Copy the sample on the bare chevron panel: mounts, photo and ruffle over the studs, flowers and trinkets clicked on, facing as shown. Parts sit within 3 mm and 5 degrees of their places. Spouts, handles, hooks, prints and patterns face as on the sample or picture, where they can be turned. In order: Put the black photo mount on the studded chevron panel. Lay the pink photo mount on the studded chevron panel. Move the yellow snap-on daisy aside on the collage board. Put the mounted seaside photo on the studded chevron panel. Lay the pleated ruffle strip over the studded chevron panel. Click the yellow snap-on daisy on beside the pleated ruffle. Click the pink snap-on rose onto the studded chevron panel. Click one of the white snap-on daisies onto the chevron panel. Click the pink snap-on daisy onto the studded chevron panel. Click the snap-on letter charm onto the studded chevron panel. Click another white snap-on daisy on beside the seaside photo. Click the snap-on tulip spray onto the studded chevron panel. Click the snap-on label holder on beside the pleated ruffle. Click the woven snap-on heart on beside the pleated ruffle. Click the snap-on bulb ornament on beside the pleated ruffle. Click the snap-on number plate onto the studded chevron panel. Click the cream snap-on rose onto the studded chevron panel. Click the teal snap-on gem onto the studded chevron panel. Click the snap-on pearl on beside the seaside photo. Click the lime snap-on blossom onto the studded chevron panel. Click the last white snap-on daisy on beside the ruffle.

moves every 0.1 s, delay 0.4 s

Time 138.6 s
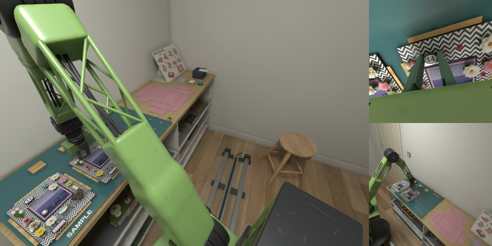C539 R372665381487599506544500590031e426502344

hold
R500500500500500500510
R500500500500500500507
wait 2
R500497500
R500491500
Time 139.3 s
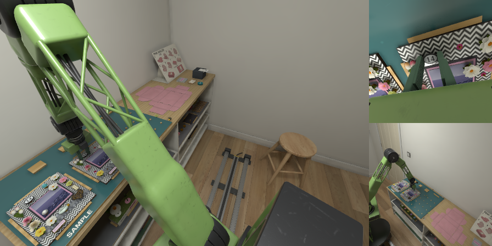C539 R373665381488599506544500590032e427501344

R499483501500498500500
R498478505501494500500
R494480512502486500508
R490489520504475501500
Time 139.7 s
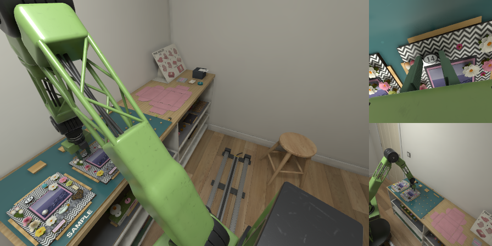C539 R373664381488599506544500590038e427501344

R488498525506469500500
R488500527507467500500
R487500527507466500500
R487500527507466500500
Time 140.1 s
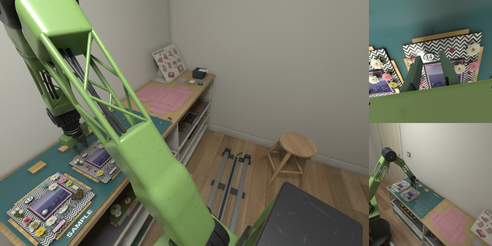C539 R371656384486599507530498595043e431498342

R487500527508466500500
R487500527508466500500
R487500527508467500500
R488500526509467499500
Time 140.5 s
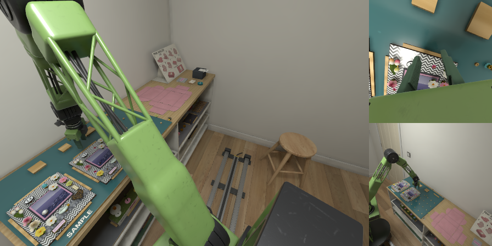C539 R365656395483598509481488598046e431500347

R488499527510467499500
R487500527510466499500
R487500527510466499500
R487500528510466499500
